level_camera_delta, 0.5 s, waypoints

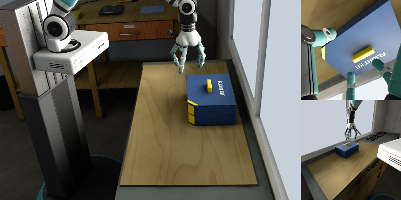R 117 666 1402, 0 100 -1, 100 -1 -7, 86, tips 0 -51 147, 112 -36 129, 30 41 147, -30 41 147, -113 -37 129. Base. Camera 1708, -4 52 86, 100 8 0

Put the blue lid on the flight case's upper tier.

R480499504500500501504t500498500i500500501m501502500r499502500l501500500
